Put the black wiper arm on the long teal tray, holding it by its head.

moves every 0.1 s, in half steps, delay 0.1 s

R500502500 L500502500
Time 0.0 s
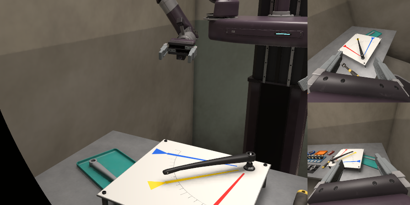C520 R516548503468519407405493531094e506477575 L594552422412544484501537593094e648460416

R500506500 L500506500
R500520500e500518500 L500518500e500518500
R500536500e501534502 L500536500e500534500
R501548502e501546502 L500548500e502548499
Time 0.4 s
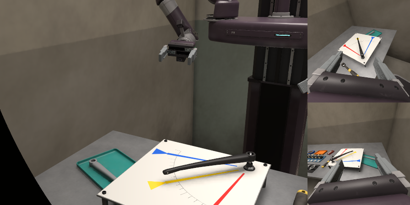C520 R516551503468519407405493531094e506479575 L594555422412544484501537593094e648461416

R500552500e498552501 L500554500e502552496
R502552499e498552501 L501552502e502550499
R500550500e500548500 L501548502e500546500
R501544502e501542502 L500544500e500542500
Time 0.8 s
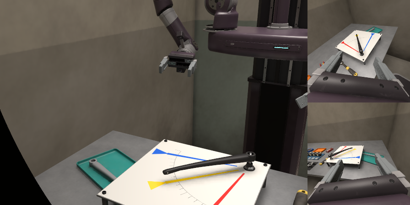C520 R516561503468519407405493531094e506490575 L594566422412544484501537593094e648472415

R501540502e500538500 L500542500e500540500
R500532500e502530499 L500534500e500530506
R500518500e502514496 Le499512508
L501504502
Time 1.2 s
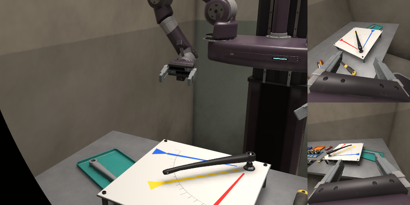C520 R516569503468519407405493531094e506498575 L594573422412544484501537593094e648481416

hold
L500504500
hold
hold
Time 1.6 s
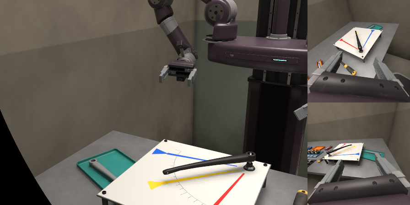C520 R516569503468519407405493531094e506499575 L594573422412544484501537593094e648481416

R496504495505500496500
R494508490512500493500
R492514484521500488500
R492516478527500485500
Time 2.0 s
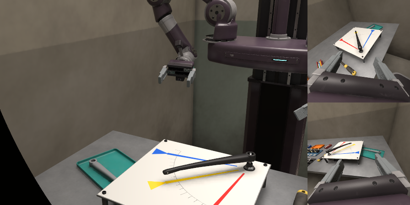C520 R515570502469524408405494531094e505496572 L594573422412544484501537593094e648481416

R492514478528502487500
R496514480529504488500
R499512483532504489500
R500512484534504490500
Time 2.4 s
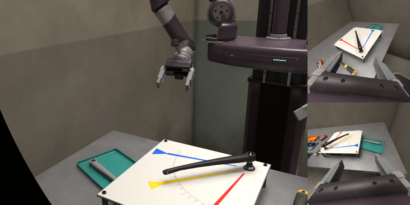C520 R514573498472546416405498531094e501485553 L594573422412544484501537593094e648481416

R503512485532506491500
R504510489532506494495
R504510492532508494500
R502510490532510494494e565448412
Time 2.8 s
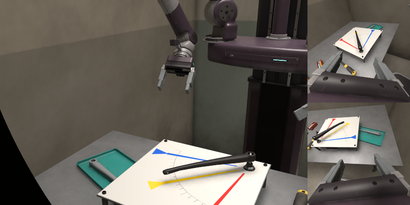C520 R515575495472568433406495534089e506473532 L594573422412544484501537593094e648481416

R503510487532514494500e581448419
R501508486530516496496e586452431
R503506482529518494500
R507506474527522495495
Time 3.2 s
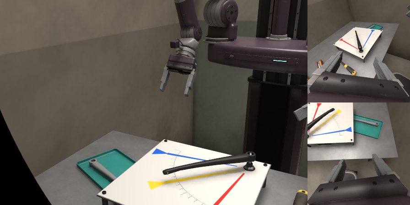C520 R515577492469583453410490542080e521463515 L594573422412544484501537593094e648481416

R513506463523526496500
R523506452519528497494
R532506439513530497500
R543506427507530496496
